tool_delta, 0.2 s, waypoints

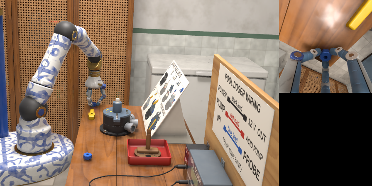R -201 649 1852, 0 100 0, -99 0 -15, 25, tips 0 -21 146, 18 10 146, -18 10 146. Camera 1507, 2 30 95, 100 -6 0

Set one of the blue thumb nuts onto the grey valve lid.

R500500499500500500485t500508496i489495494m512493494
